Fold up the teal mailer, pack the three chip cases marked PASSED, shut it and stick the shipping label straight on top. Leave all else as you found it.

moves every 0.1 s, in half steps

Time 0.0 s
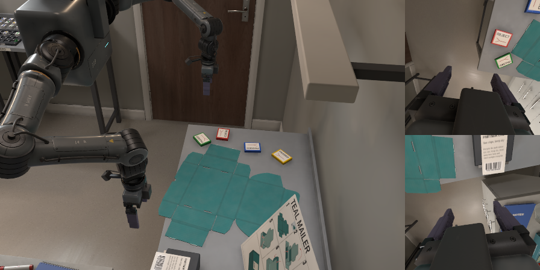C541 R449748435500600500488500401094e392650400 L504751620500600500488500401094e460653671

hold
R500496500 L500496500
R500484500e500484500 L500484500e500484500
R500468500e500468500 L500468500e500468500
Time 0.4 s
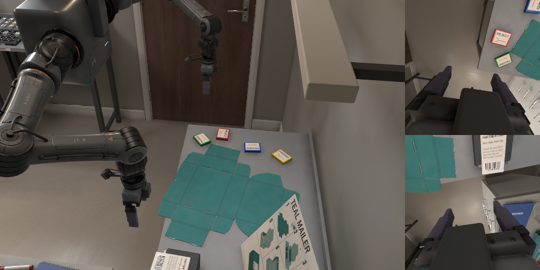C541 R449745435500600500488500401094e392649400 L504749620500600500488500401094e460652671

R502456501e500458500 L503456499e500458500
R500450500e498456499 L500450500e499456502
R500454500e498458499 L500452500e499458502
R500464500e500464500 L500462500e500464500
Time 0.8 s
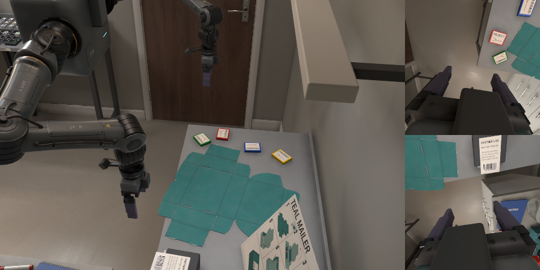C541 R449735435500600500488500401094e392639400 L504738620500600500488500401094e460643671

R500466500e500466500 L500466500e500464500
R500466500e500464500 L500468500e500464500
R500462500e500462500 L500464500e500462500
R500462500e500462500 L498462499e500462500
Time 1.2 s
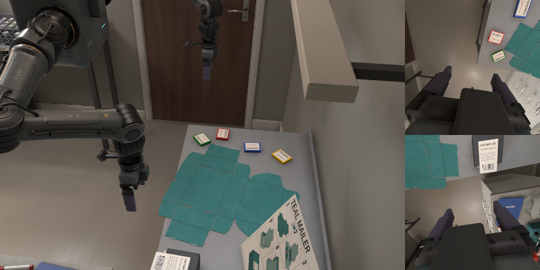C541 R449727435500600500488500401094e392631400 L504730620500600500488500401094e460635671

R500462500e500462500 L500462500e500462500
R500462500e500462500 L500464500e500462500
R500470500e502464501 L500470500e501464498
R500484500e504474501 L500482500e501476498
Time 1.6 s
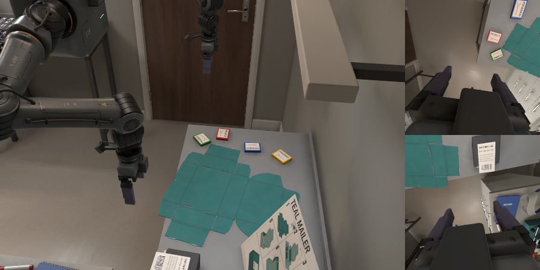C541 R449720435500600500488500401094e392623400 L504723620500600500488500401094e460626671

hold
R500500500
hold
hold
L500500500
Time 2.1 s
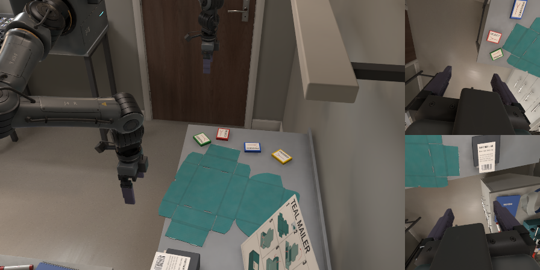C541 R449720435500600500488500401094e392622400 L504723620500600500488500401094e460625670

hold
L501502496500502500500
L504506489501506498500
L506512479499512496500
L509518469500516494500e511520487
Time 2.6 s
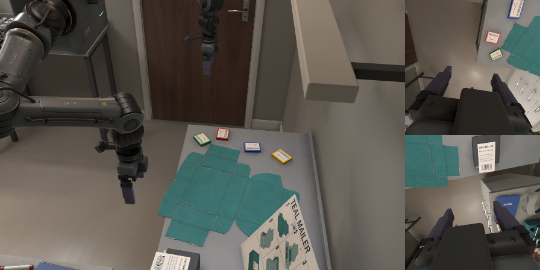C541 R449719435500600500488500401094e392622400 L505724617502600500483500401094e462626669

L510522461500518494500e512530483
L509526452501522492500e514536478
L508530441499526491500e516538474
L508534431497528490500e515546469
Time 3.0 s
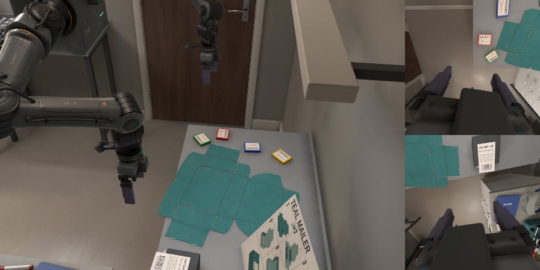C541 R449719435500600500488500401094e392622400 L507730607507600499467502406094e465634664

L504536423498528489500e512552466
L499538415497528486500e510558461
L493540406497530486500e504566459
L487542402496530488500e497576454
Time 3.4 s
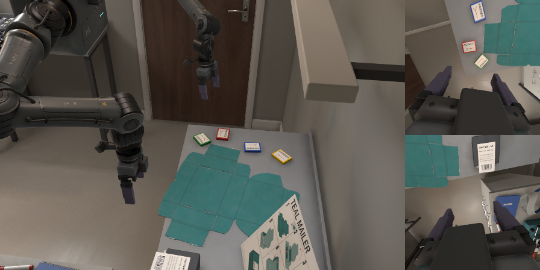C541 R449720435500600500488500401094e392622400 L507739588516599495447504415094e467647656

L479540393494528487500e490580452
L473538392494526487500e480584448
L468534395496522488500e470586447
L466530399496518488500e460586445
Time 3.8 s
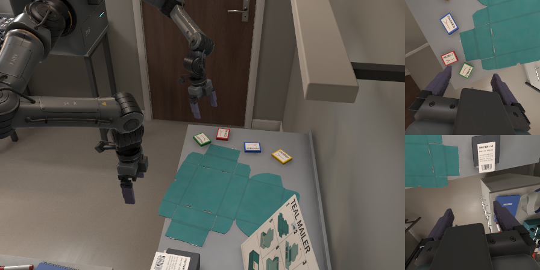C541 R449719435500600500488500401094e392622400 L501747565522597487432506427094e463665644

L469522404497516486500e449584448
L480510419499512485500e438580448
L502494441502508484500e430574453
L528482476509502482500e427564461
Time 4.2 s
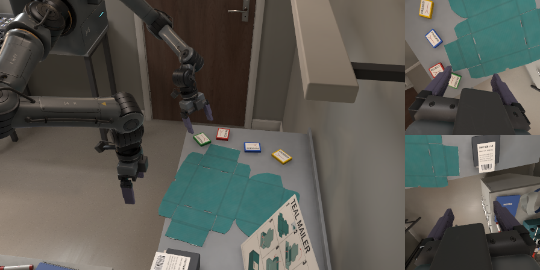C541 R449719435500600500488500401094e392622400 L498749547531594484426513434094e450683632

L547476517517496483500e432550471
L553472553521490488500e437538480
L547474581524486494500e439532487
L533482597523484502500e439528491
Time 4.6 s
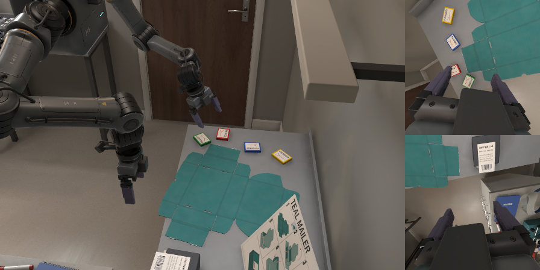C541 R449719435500600500488500401094e392622400 L508744557539592500432529432094e435692626

L510490603520480509500e434524489
L482496598511474517500e427522484
L458504582501468520500e420522480
L443508563493464521500e418518479
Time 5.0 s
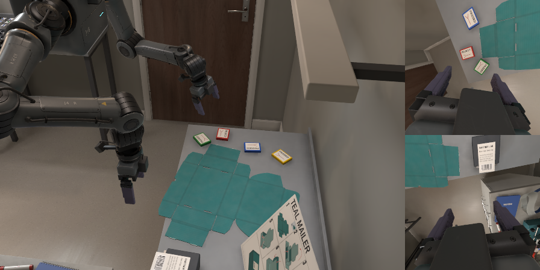C541 R449719435500600500488500401094e392622400 L504744577526596514442527423094e418698622

L438508548487462519500e421512478
L436506536486464514500
L440506531487466512500
L443506528488466510500e439500480
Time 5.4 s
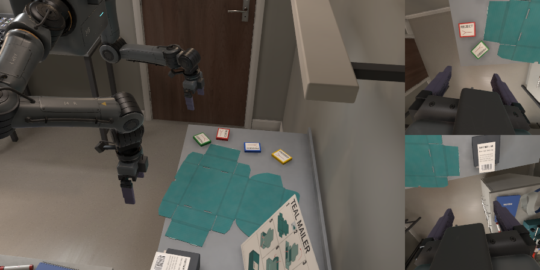C541 R449719435500600500488500401094e392622400 L490746587509599508463511408094e401700616

L449506524488468509500e447496487
L454506522491474507500e455496488
L462504518493480508500e462496486
L469502514494484506500e472496490
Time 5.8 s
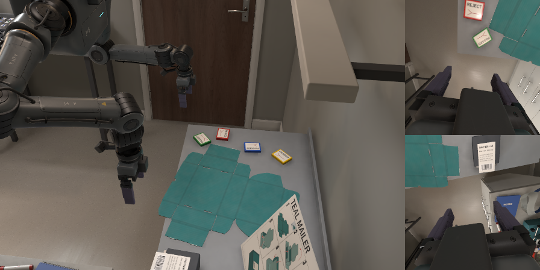C541 R449720435500600500488500401094e392622400 L479747591502600502482502402094e391699612

L480502510497488503500e481496495
L487502506499492502500
hold
hold
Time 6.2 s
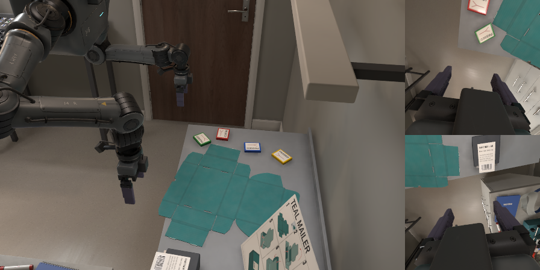C541 R449719435500600500488500401094e392622400 L476748593500600500489500401094e388699611

hold
R503500503501498498500
R513502511499492496500
R527506520499486491500
R543510535500478487500
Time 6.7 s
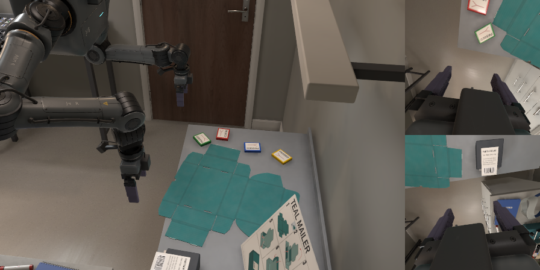C541 R452720437503600500494500400094e394623400 L476748593500600500489500401094e388699611

R554512549500470483500
R564510564499466478500
R571508579501462475500e536546511
R579506594501460468500e534560517
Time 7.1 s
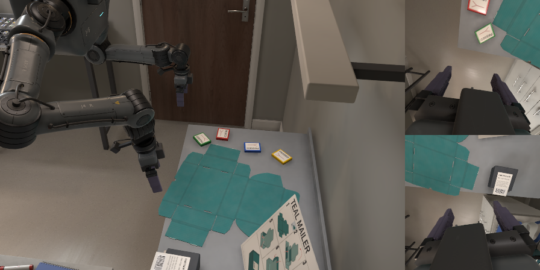C541 R466722451519598503519499402094e402631402 L476748593500600500488500401094e388699611

R580502608500460466500e533570520
R579492618501462462500e530576530
R577484621502468460500e523582536
R572474619500474460500e516590544
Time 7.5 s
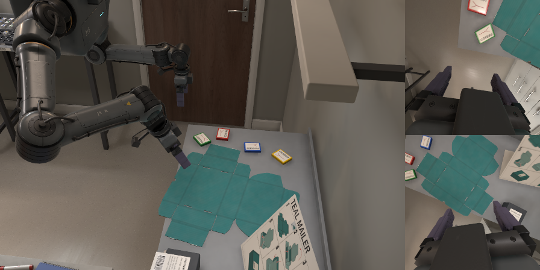C541 R483721476543590511545490411094e409648408 L476748593500600500488500401094e388699611

R564464610497480461500e506598553
R553460594496490464500e493600561
R543458569494502470500e479600569
R532462541491510478500e466596577
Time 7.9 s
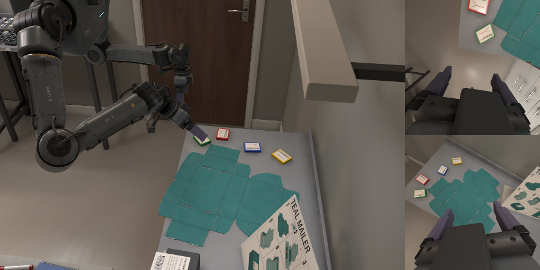C541 R496713496563576513547475416094e408670421 L476748593500600500488500401094e388699611

R520474516491518488500e455590584
R510490489494526500500e447580587
R503510469496532511500e447570589
R493530455500536519500e450556586
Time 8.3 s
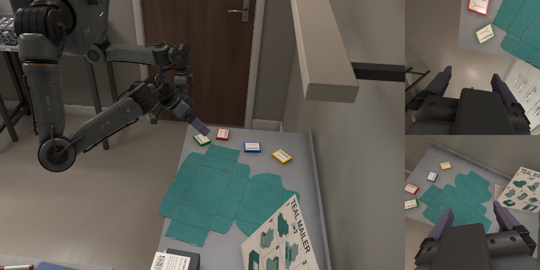C541 R498711495564576497531470410094e396689442 L476748593500600500488500401094e388699611

R482548451506538525500e454544581
R469562451508538531500e456534580
R454572456511534534500e458526576
R441576464512532536500e458518574
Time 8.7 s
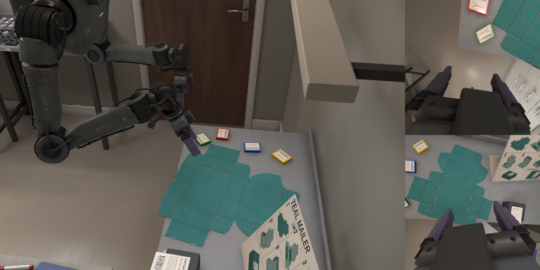C541 R491724485543590487511481402094e385697461 L477748593500600500488500401094e388699611

R428574474512528536500e460512569
R426570482513524534500e463506561
R427562491514520531500e468504554
R430552498513516528500e472500547
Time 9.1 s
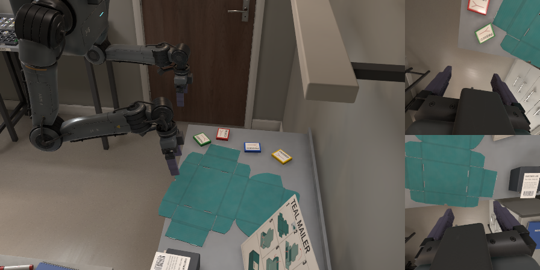C541 R475740480516598492496493400094e377699477 L476748593500600500488500401094e388699611

R440542502511514523500e478498539
R453532502510510519500e484498528
R465522502508506513500e489498519
R482510504e494500511
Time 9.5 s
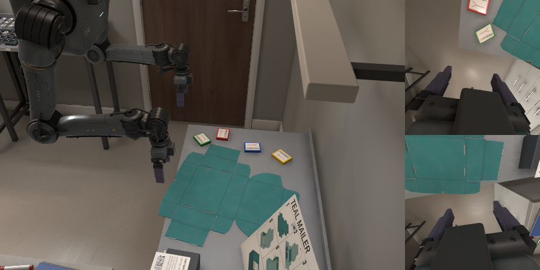C541 R464747481501600500489500401094e373699484 L476748593500600500488500401094e388699611

R495502502499502502500e497500501
R500500500e501500498
Re501500498
hold
B501500499
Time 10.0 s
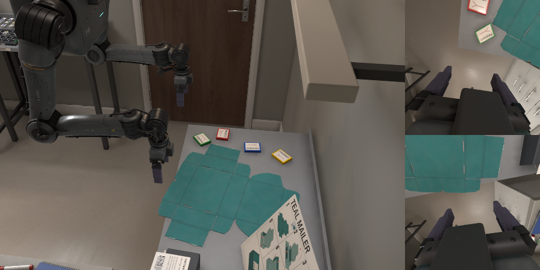C541 R463748481500600500488500401094e373699484 L476748593500600500488500401094e388699611

B508499496
B520497489
R505498498 B534496482
B546494475
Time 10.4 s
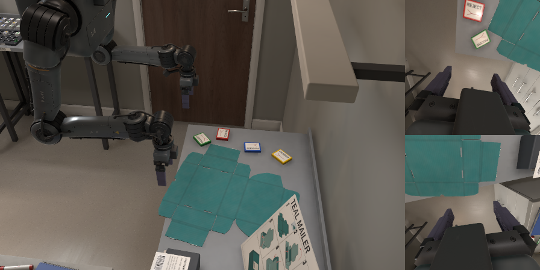C541 R468748477500600500485500401094e379699482 L485748588500600500485500401094e398699609

B554492471
B558491468
B560492467
B559492468
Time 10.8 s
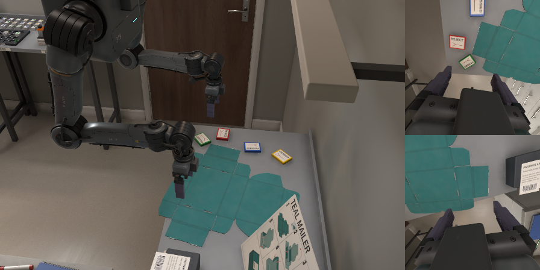C541 R486747462500600500476500403094e397699477 L513748572500600500476500403094e428699601

B554492471
B546493475
B535495480
B523497487
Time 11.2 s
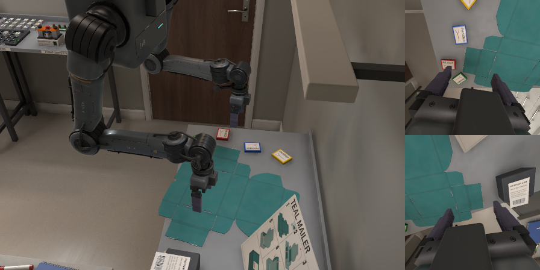C541 R500747449500600500468500405094e412699471 L536748556500600500468500405094e452699592

hold
hold
hold
hold
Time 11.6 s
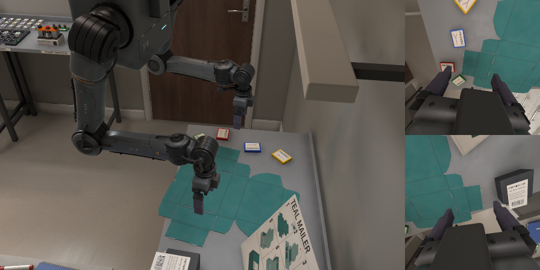C541 R500748448500600500467500405094e413699470 L537748555500600500468500405094e455699591

hold
hold
R491508514500492500460 L491512484500514494460
R481516529500480500460 L483524464500534487460
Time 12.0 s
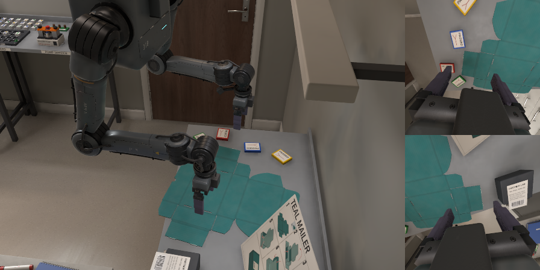C541 R500748449500600500470500405094e412698470 L537748553502600500464501407094e454698592

R462530552500464500460 L471540445502556477460
R455538567500452500500 L465550426501574468460
R453540572500450500460 L457552425501576468467
R457536565500454500460 L459548432499572472500e611472593
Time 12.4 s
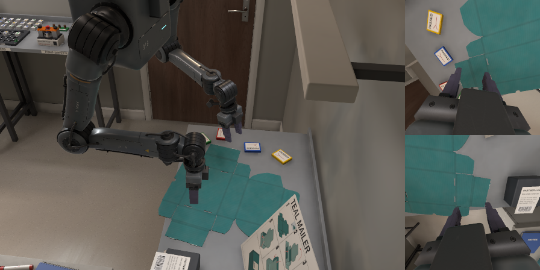C541 R491756462500600499501499400054e401695468 L529758538521598496425514435044e464695613

R458536564502452501460 L460550435499572472500e604478552
R454540568502446501460 L455554431500576470500e583488513
R449542571500444500460 L455558431499576474500e560496492
R448544575501440498461 L464562434490572488500e529500491
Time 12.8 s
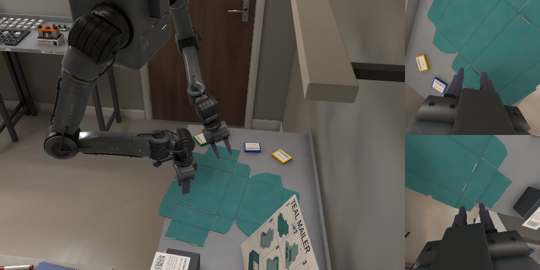C541 R481764477500600499540499408024e395692457 L520770524535592480407532484040e484692618

R452544574503442499500 L474564444481564506500e510502491
R458538564502450501500 L482558462477550523500e513502488
R466530554502458501500 L492550474476538536500e535502479
R470528549502462501500 L498544482476530542500e549504464
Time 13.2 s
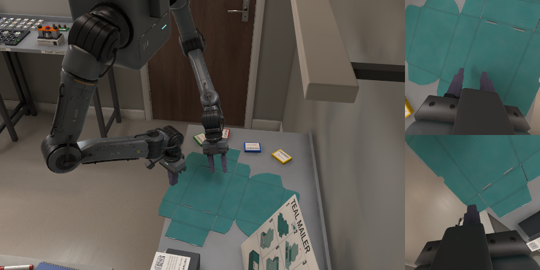C541 R471773491500600500572500431000e400691443 L515783514510589456404520518040e488692615

R462534559500456500500 L498538487479526539500e551504453
R456544569500450500500 L497534486483522534500
R462554563500454500500 L500532489490514522500
R474560554502466501500 L501534496
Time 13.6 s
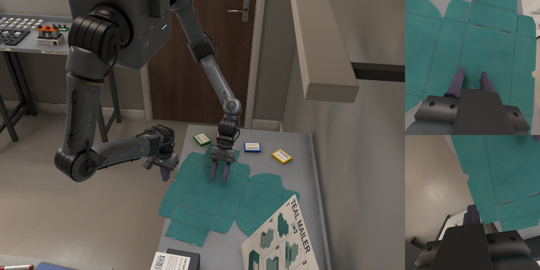C541 R463782505500600499591499459000e413693438 L515792511482582446405500532040e497693604

R486554538502482501500 L497534501
R499540521502492501500 L498528499
R504522506 L503518499
hold
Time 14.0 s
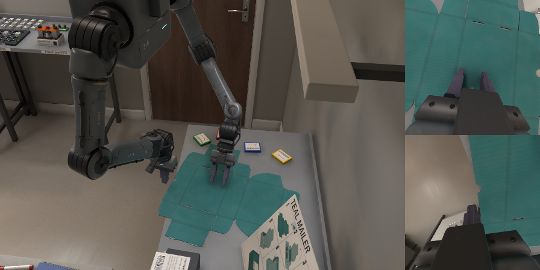C541 R461792511500600500595500468000e418696442 L515795512481581445405500533040e498694601

hold
R501498498
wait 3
R499498496
hold
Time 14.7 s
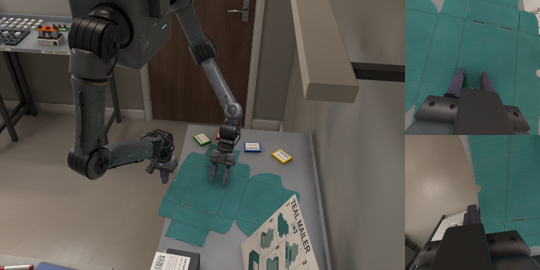C541 R461792510500600500595500468000e418696442 L515795512481581445405500533040e498694602

hold
hold
R503520499
R505540498498500499500
